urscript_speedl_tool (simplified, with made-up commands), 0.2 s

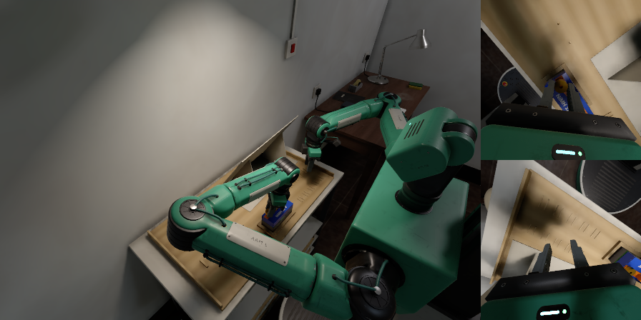R 300 756 836, -1 100 0, -2 0 -100, 37. L 104 763 591, -18 98 -1, -6 0 100, 25. Camera 882, -1 65 76, 100 1 0

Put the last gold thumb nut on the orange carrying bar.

right: speedl(in_tool([0.000, 0.000, 0.000, 0.00, 0.00, 0.00]), a=5)
right: rq_move(169)
left: speedl(in_tool([0.002, 0.000, 0.027, 0.00, 0.00, 0.00]), a=5)
left: rq_move(221)
